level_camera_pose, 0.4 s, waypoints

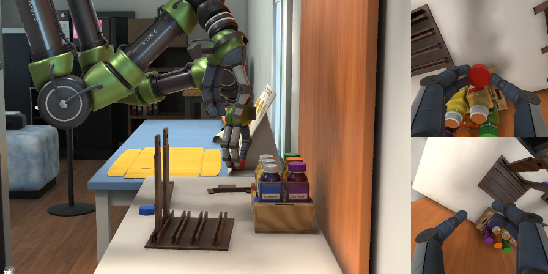R 41 142 1266, 0 100 0, -63 0 78, 41, tips 0 -30 145, 12 28 147, -12 29 146. L 77 301 1570, -4 100 -6, 46 7 88, 30, tips 0 24 144, 12 -23 146, -12 -22 146. Base. Camera 425, 0 15 99, 100 0 0
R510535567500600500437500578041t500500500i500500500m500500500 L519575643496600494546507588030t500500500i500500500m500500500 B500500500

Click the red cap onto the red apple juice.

Ri500499500 L534560635505600508551491586015t500480492i500517495m500517495
